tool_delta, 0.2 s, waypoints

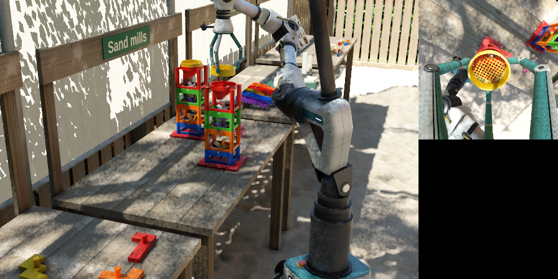R 56 481 2186, 0 100 -1, 37 1 93, 97, tips 0 -53 199, 49 28 200, -48 29 200. Base. Camera 903, 0 34 94, 100 0 0

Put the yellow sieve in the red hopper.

R500506526499500499485t500514499i481489498m517488498 B500500500
